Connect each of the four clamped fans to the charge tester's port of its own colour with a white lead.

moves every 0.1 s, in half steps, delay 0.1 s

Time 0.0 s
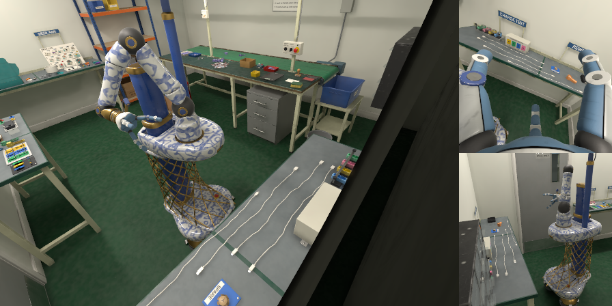C539 R403613430584519449446519418142t500418647i571541647m429541647e398538479

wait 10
R500504500t500506500i495497500m505497500
R500508500t500512500i490494500m510494500
R500506500t500511500i490494500m510494500
Rt500509499i491495499m509495499
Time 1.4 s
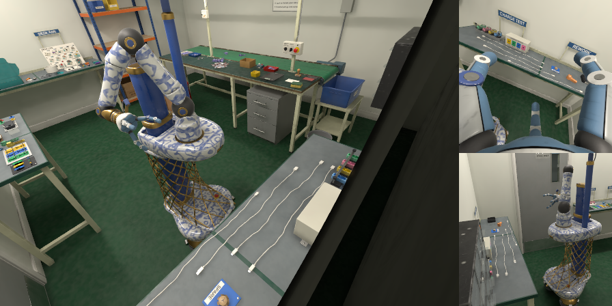C539 R403614430584519449446519418129t500427647i563536647m437536647e397539479

Rt500506500i491495500m509495500
Rt500505500i490495500m510495500
Rt500506500i490494500m510494500
Rt500507500i490494500m510494500 B504499497
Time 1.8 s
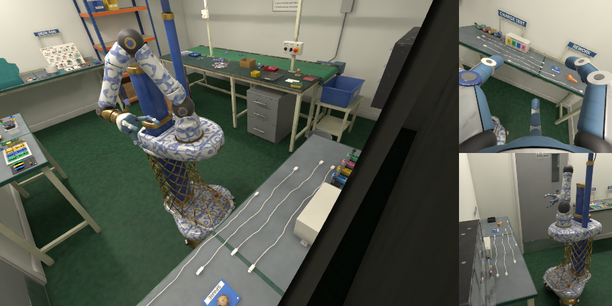C539 R403615430584519449446519418106t500436647i552530647m448530647e397539479

Rt500508500i490494500m510494500 B512498491
Rt500508500i490494498m510494498 B523497483
Rt500508500i490494494m510494494 B533495475
Rt500508500i490494490m510494490 B541493469
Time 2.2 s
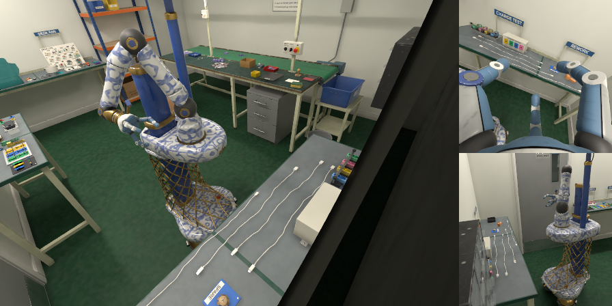C539 R405614426582519446443519420080t500446647i539523646m461523646e401539477

Rt500508500i489494488m511494488 B546492466
Rt500511495i490494492m510494492 B548492464
Rt500512491i491495496m509495496 B548492464
Rt500512488i492495499m508495499 B544492467
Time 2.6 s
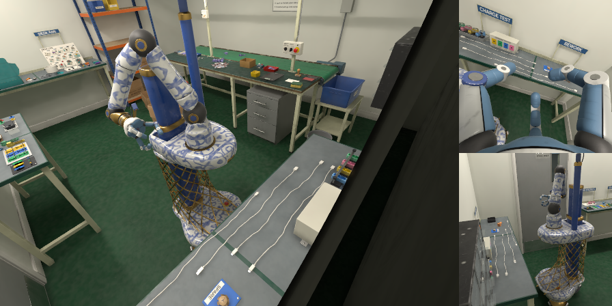C539 R415614414575519437434519427048t500460642i524514633m476514633e417539463

Rt500512490i495497499m505497499 B538493472
Rt500509495i496498500m504498500 B529495478
Rt500507498i498499500m502499500 B519497485
R499500502t500505500
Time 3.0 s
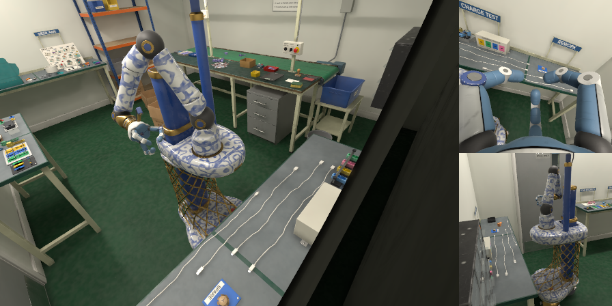C539 R419615405571519432430519431032t500472633i519511633m481511633e424539456

Rt500505500
Ri499499499m501499499
Rt500505498i495497497m505497497
Rt500501500i500500499m500500499
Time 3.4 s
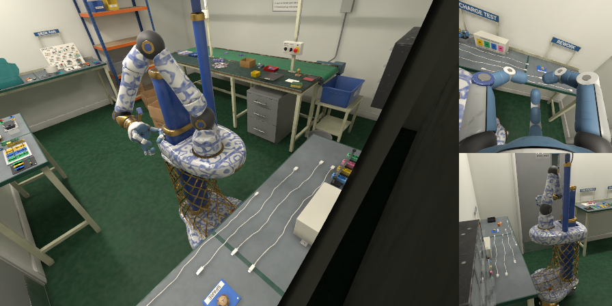C539 R419615405571519432430519432024t500479632i517510632m483510632e425539455

Ri501501501m499501501
Rt500499501
hold
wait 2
R502500494500498500500
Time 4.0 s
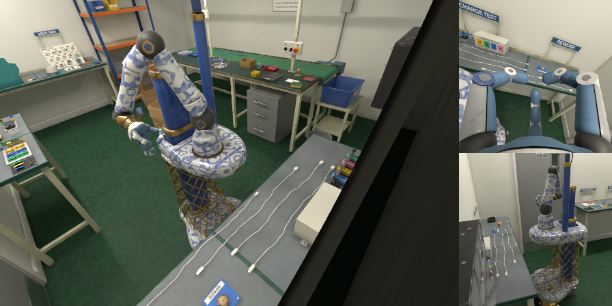C539 R419615405571519432430519432026t500479633i518510633m482510633e425539455

R511502485499494502500
R520504472497488503500
R532506455495482507500
R547508439494474508500
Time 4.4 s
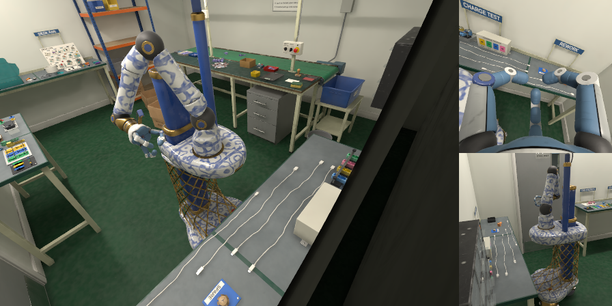C539 R423615400576519438435516426026t500479633i518510633m482510633e424539452

R567510428492468508500
R587510421488464508500
R610508418485458509500e498506454
R635506419483454510500e502506447
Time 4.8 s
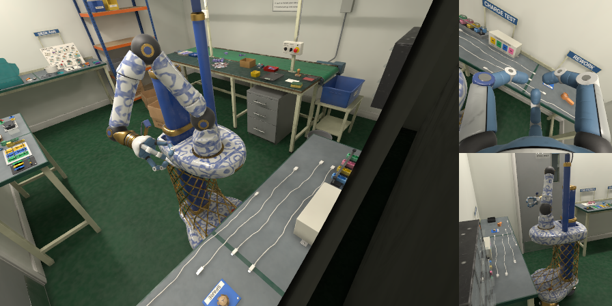C539 R438617386587520455453508412026t500479633i518511633m482511633e423540445

R663502429479450509500e511506437
R692498445478444506500e519508432
R718492469475442503500e529510430
R737484503472440499500e541508428
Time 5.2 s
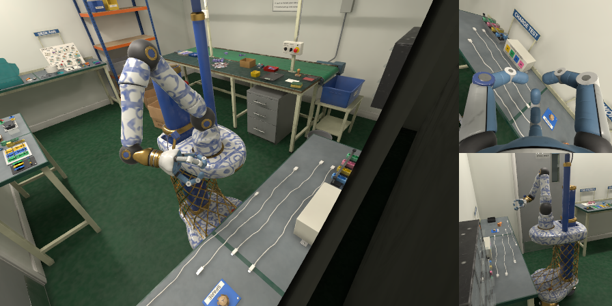C539 R480618373598520494496490401026t500479633i518511633m482511633e426543428

R752476544474438496500e551506428
R759472581481444494500e561506432
R758478609503464497500e571508438
R742500622540494514500e577506450
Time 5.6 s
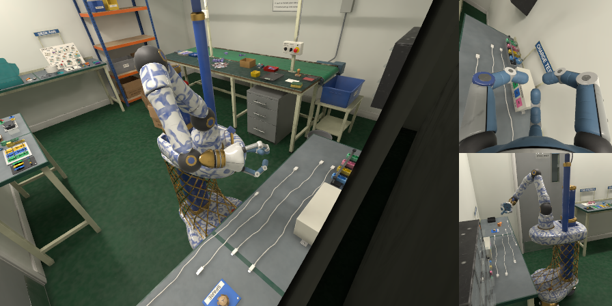C539 R527613384594519528532477408026t500479633i518511633m482511633e434544416

R701536626571520538500e577506460
R646570628585534557500e570508466
R593588616584538569500e560516464
R555594596576538573500e550524458
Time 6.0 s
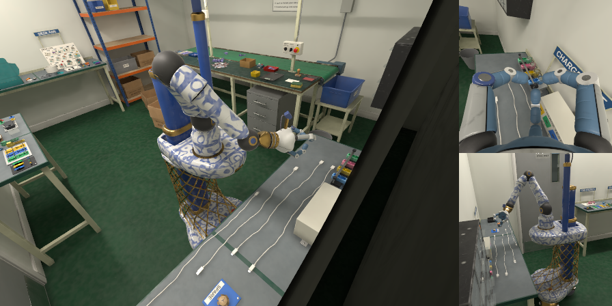C539 R566623410591531528518531407026t500479633i518511633m482511633e450546406

R530588573560536570500e543534453
R514580551540530566500
R502568531523522559500e537544452
R496556516509514551500e534548454
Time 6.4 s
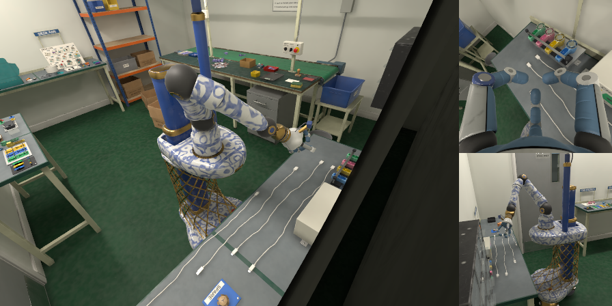C539 R572642423574562525473562427026t500479633i518511633m482511633e460553396

R490548509502506546500
R484540508499500545500e534546464
R478534512498498540500e534542471
R475526513500498537500e531538476
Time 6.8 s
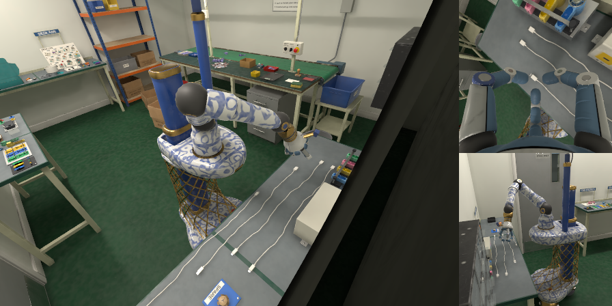C539 R569652426551582524451551429026t500479633i518511633m482511633e467563387

R473520513499496534500e530534480
R476516512500496530500e528532484
R478512511501496524500e522526488
R481508509501496520500e516520492
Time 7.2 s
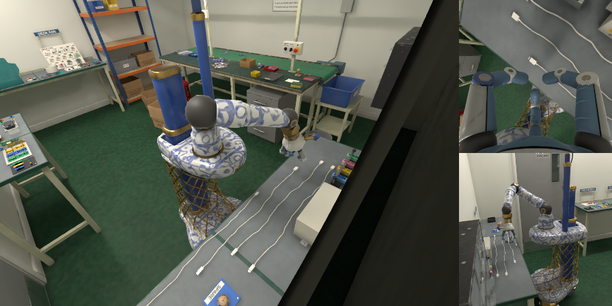C539 R563657429529592526441538428026t500479633i518511633m482511633e474572382

R486504507501496513500e513514495
R492502503501498509500e508508497
R496500500
hold
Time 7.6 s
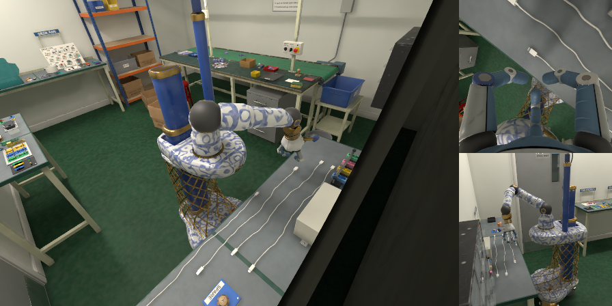C539 R560658430522594526440534428026t500479633i518511633m482511633e476574381

hold
hold
R511520511507500494500
R519542521513500488500
R526560526517500485500
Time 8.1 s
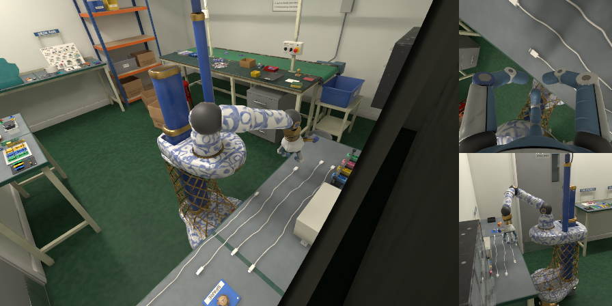C539 R562660431524593529441538429026t500479633i518511633m482511633e476575380

R529570529516500487500
R526572530501500498500
R523568527485500511500
R517556518481500514500
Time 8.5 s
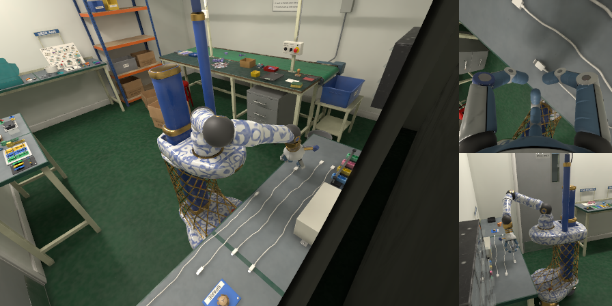C539 R567675437528590534443544430026t500479633i518511633m482511633e484585378

R509544510487500510500
R501524503
R500508500497500501500
hold
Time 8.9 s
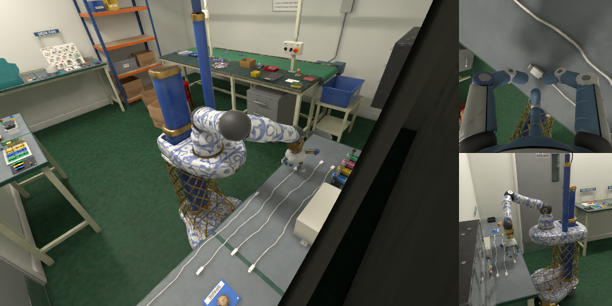C539 R569683439522594527441535427026t500479633i518511633m482511633e496584383

R500500500
Rt500504504
Rt500514505
Rt500521497
Rt500527484
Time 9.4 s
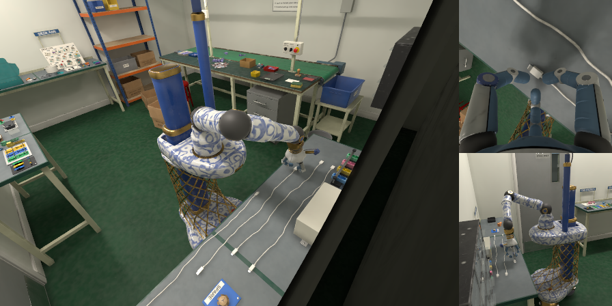C539 R569683439522594527441534427023t500484637i518511633m482511633e496584383

Rt500526481
Rt500523479
Rt500519479
hold
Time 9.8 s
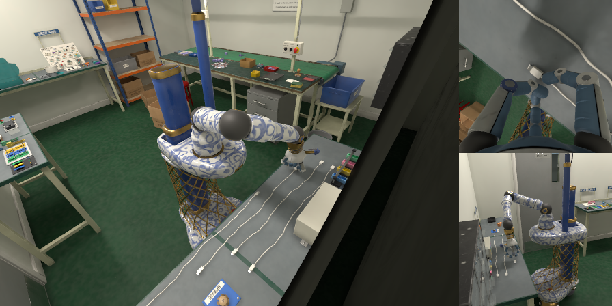C539 R569683439522594527441534427023t500517617i518511633m482511633e496584383

hold
hold
R500502500
R499506502500502500500
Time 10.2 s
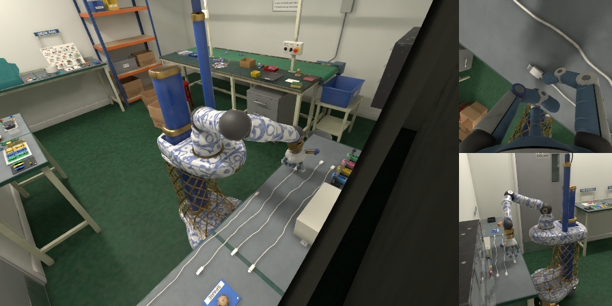C539 R569683439522594527441534427031t500529602i518511633m482511633e496584383

R497510501500504500500
R497512501500504500500
R497512501500504500500
R499510502
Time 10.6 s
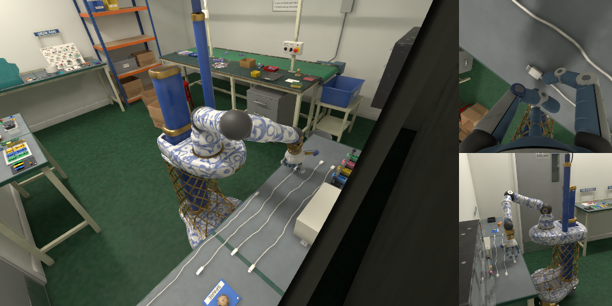C539 R569685439522594526439534429031t500529602i518511633m482511633e497584384

R497510501500502500500e503506499
R497512501500504500500e504506500
R497512501500504500500e504504500
R499510502500504500500
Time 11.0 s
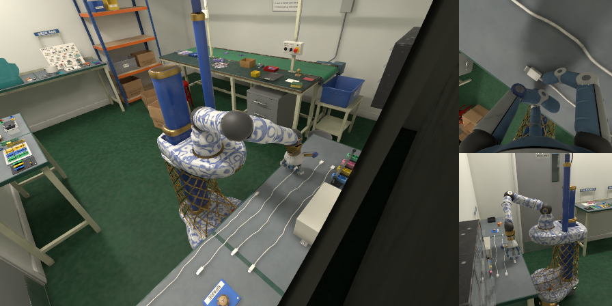C539 R568687439523594526438534430031t500529602i518511633m482511633e498585384

R500510500
R501512498
R500512500
R500510500
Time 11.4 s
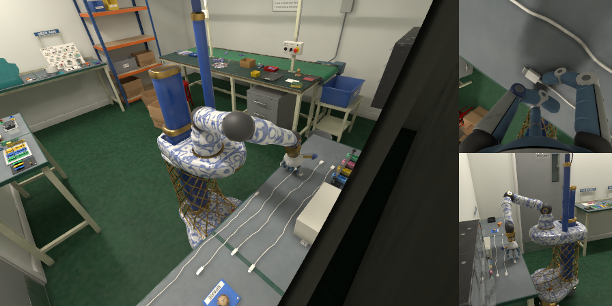C539 R568690439523594525436534431031t500529602i518511633m482511633e499586384

R500508500
R500506500
R500498500
hold
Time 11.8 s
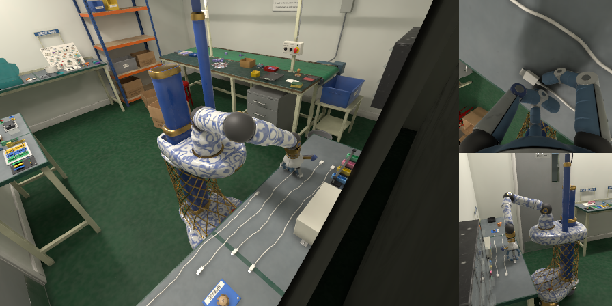C539 R568691439523594525436534431030t500529602i518510632m482510632e499586384

hold
hold
hold
hold
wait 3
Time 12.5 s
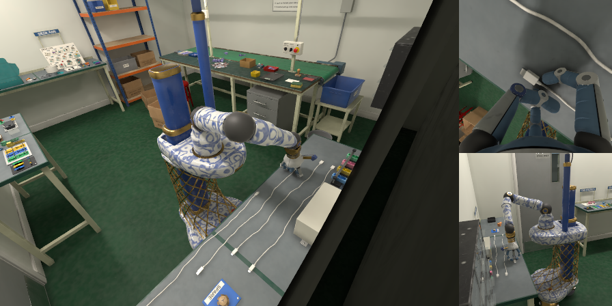C539 R568691439523594525436534431031t500529602i518510633m482511633e499586384

Ri491494502m509494502
Ri490494502m510494502
Ri490495502m511494500
Ri490495501m512493497
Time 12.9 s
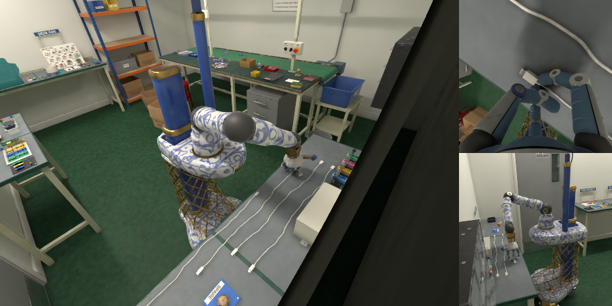C539 R568691439523594525436534431020t500529602i511506635m489506635e499586384

Ri489495500m513493494
Ri488494497m514493492
Ri489497496m515495490
Rm516496489
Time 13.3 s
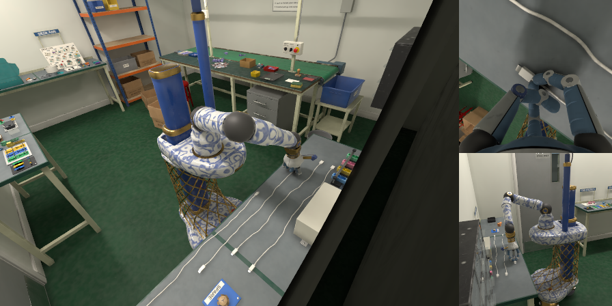C539 R568691439523594525436534431012t500529602i506500638m492500636e499586384

Rt500499499i490500496m516498489
hold
hold
R486482486t500500501
R471466471497500501500
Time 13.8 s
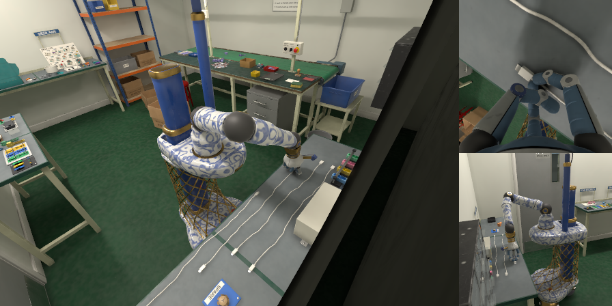C539 R568691439523594525436534431012t500528601i506500638m493500636e499586384

R452464448497500503500
R439472432
R437480418498500504500
R444486416497504503500
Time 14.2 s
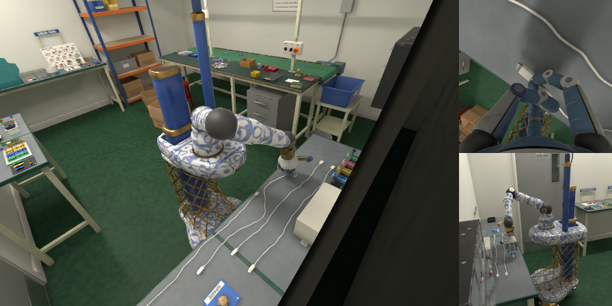C539 R557684427522595524436532431012t500528602i506500638m493500636e486581380

R461494432497518503500
R474496453498530504500
R484498465498538504500
R486498471498540504500e488470514
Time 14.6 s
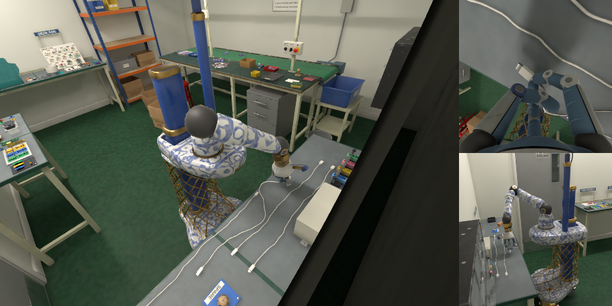C539 R550682414523595519425530441012t500528602i506500638m493500636e472577379

R487496473499540502500
R489498474497538501500
R490498476497538501500
R492498477499538502500
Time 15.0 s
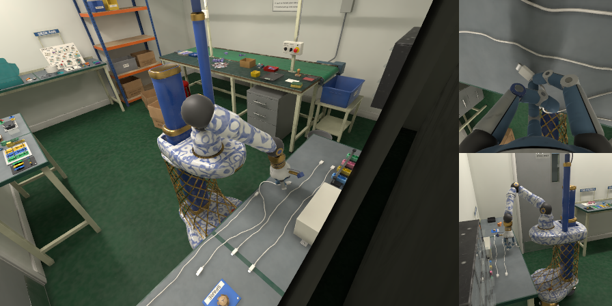C539 R547682408527596510411529464012t500528602i506500638m493500636e471570382

R493496475499538502500
R493498475499538502500
R495498476499538502500e508480516
R497498477499540502500e509482515
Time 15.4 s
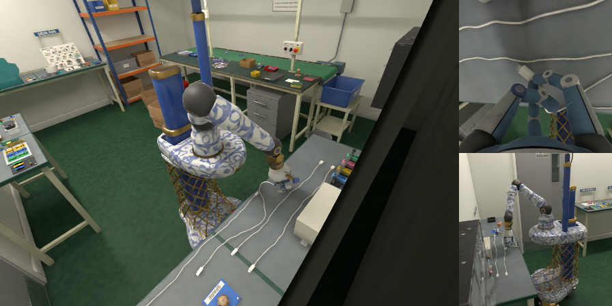C539 R545681402527596502404528494012t500528602i506500638m493500636e472563388

R499496476499540502500
R499496476500538500500
R500496474500538500500
R500498474499538502500
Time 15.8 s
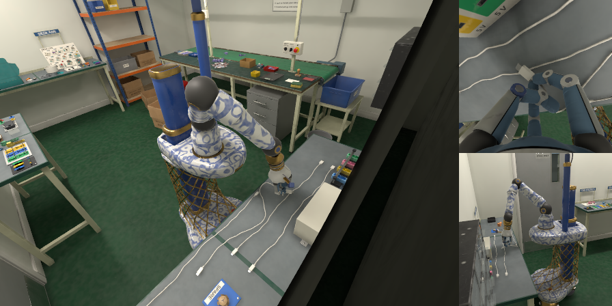C539 R545681396527596494406527521012t500528602i506500638m493500636e474560391

R503498473499540502500
R504496474499540502500
R507496473499538502500
R509496469499538502500
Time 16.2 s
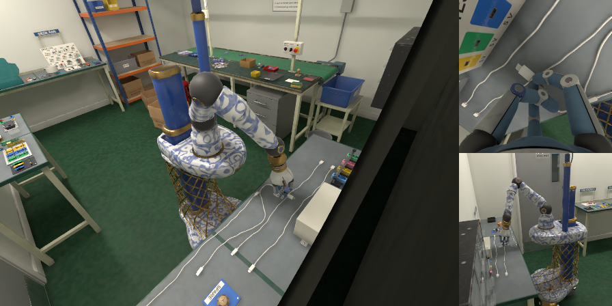C539 R546680390523597487416526547012t500528602i506500638m493500636e478558393

R512496466500538500500e510508496
R511496468500534500500
R508498480500520500500
R505500493500508500500
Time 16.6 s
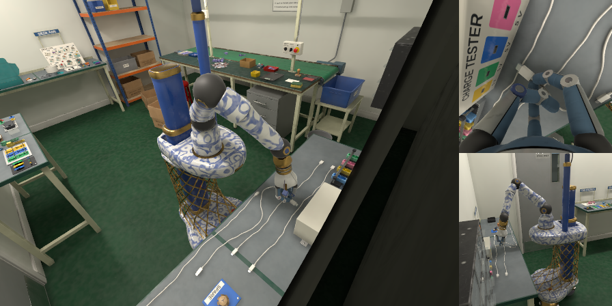C539 R548679384519597482429526565012t500528602i506500638m493500636e480560392

R500500500
hold
hold
R504500491498496490500
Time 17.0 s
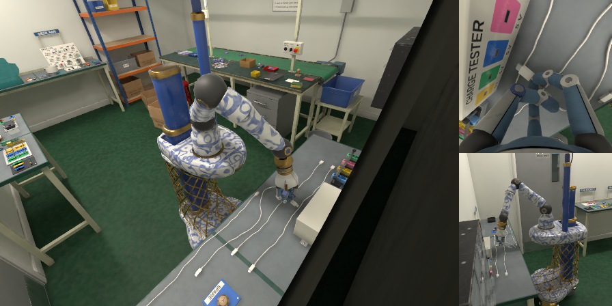C539 R548679384519597482429526566012t500528602i506500638m493500636e480560392

R508498480497494481500
R510498476498492478500
R511498479498490478500
R511500483
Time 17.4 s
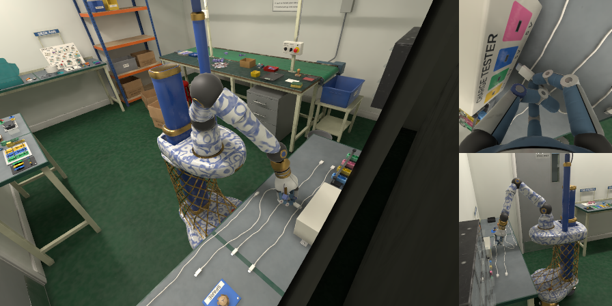C539 R550679380533593482430537561012t500528602i506500638m493500636e476559392

R511498489
R509498493499500497500
hold
hold
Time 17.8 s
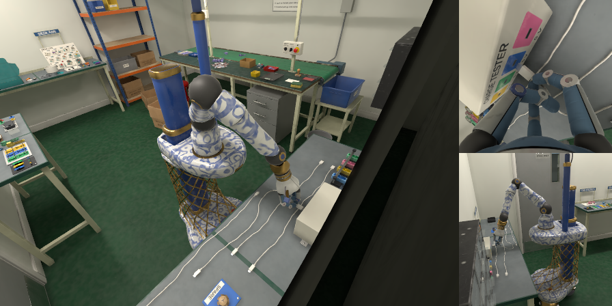C539 R552679378536592482430539560012t500528602i506500638m493500636e476560391

R500500500
hold
R503502499
R503502497
R504502495
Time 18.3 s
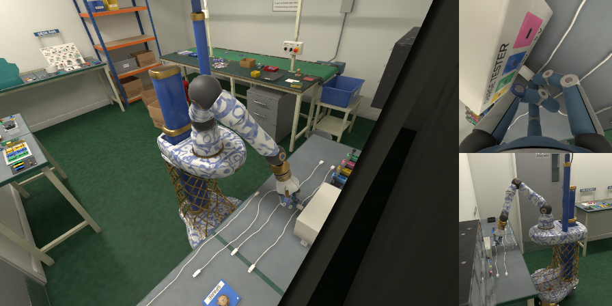C539 R553679378536592482430539560012t500528602i506500638m493500636e477560391

R507500494
R507498494
R508498492
R506498492493500495500
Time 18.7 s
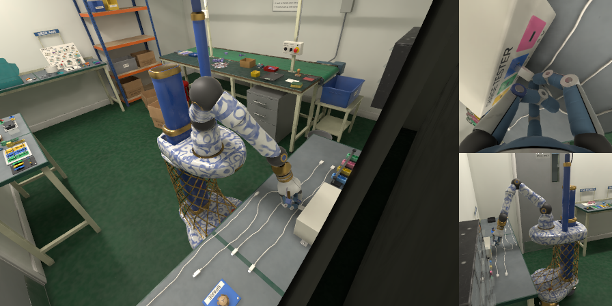C539 R553679377536592482430539560012t500528602i507500638m493500636e477561391

R508498492489500489500
R507498494485500483500
R508498492482500480500
R508496490481500479500i489495494m515492487
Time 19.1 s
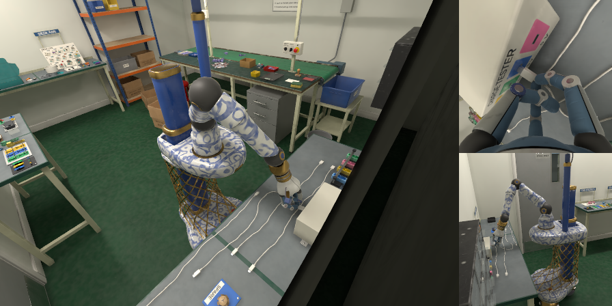C539 R554679376541588476433547557013t500528602i507504639m494504638e475562389

R510494491482500480500
R506496496490500487500t500500499i489498494m515494488
R503498499i489500495m515497489
hold
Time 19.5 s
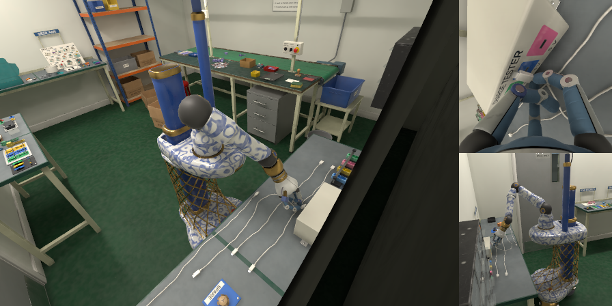C539 R556678375552579467440561551011t500528602i507500639m494501637e468571382

hold
R491504507511500511500
R484506513519500523500
R484504517523500527500
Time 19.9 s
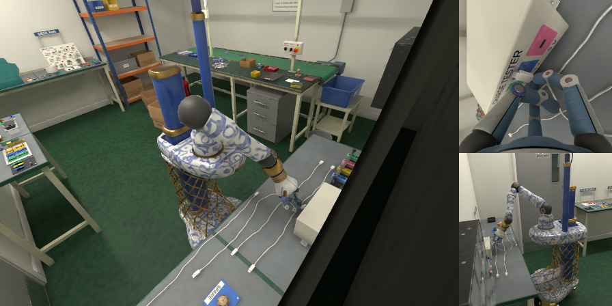C539 R555679375550581469438558553011t500528601i507500639m494501637e469569383

R487500516524500525500e564438570
R494496508515500515500e543462548
R501496503t500500501
Rt500501500
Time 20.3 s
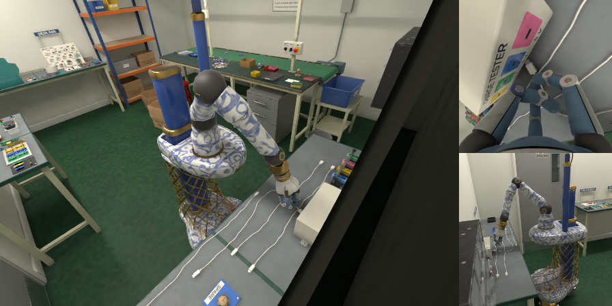C539 R552679378536591482430540560010t500528601i506500639m496502636e480557395

Rt500500499
Rt500500499
Rt500500501
Rt500500501i506508507m497503506
Rt500500501i517514508m482511510
